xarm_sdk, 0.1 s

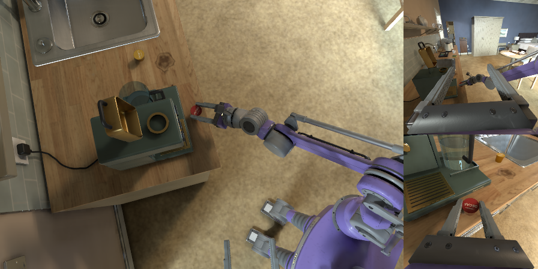R 632 -215 31, 83 13 -55, 15 -99 0, 40. L 330 72 433, 54 -84 -7, -83 -54 9, 80. Camera 463 30 1078, 10 -17 -98, -87 -50 0
right.set_servo_cartesian([632.3, -214.6, 31.1, -180.0, -56.7, 8.8])
right.set_gripper_position(426)
left.set_servo_cartesian([329.5, 72.0, 433.4, 127.8, -83.5, -4.9])
left.set_gripper_position(850)

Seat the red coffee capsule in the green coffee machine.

right.set_servo_cartesian([631.0, -214.3, 45.7, -180.1, -56.4, 8.9])
right.set_gripper_position(374)
left.set_servo_cartesian([329.8, 71.9, 433.4, 127.9, -83.5, -4.9])
